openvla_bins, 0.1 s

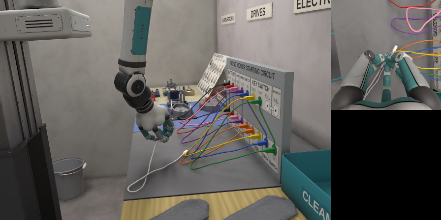R -5 86 969, 37 64 67, 67 32 -67, 5, tips 0 -10 143, 8 -3 142, 5 7 143, -5 13 144, -12 -8 144. Base. Camera 416, -6 -97 -25

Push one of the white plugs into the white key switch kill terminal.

123 126 111 130 136 129 0 128 128 128 128 128 128 128 128 128 128 128 129 128 128 128 128 128 128
